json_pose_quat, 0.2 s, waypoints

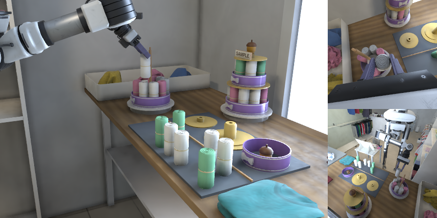R 830 84 258, 62 -24 -75, -35 -94 1, 40. Base. Camera 33 -964 449, 62 72 -31, 76 -65 0
{"arm": {"position": [0.830, 0.084, 0.258], "rotation": [0.069, 0.921, -0.162, 0.347], "gripper": 0.040}, "base": [0.000, 0.000, 0.000]}

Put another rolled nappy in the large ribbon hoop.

{"arm": {"position": [0.847, 0.139, 0.261], "rotation": [0.068, 0.921, -0.161, 0.349], "gripper": 0.030}}
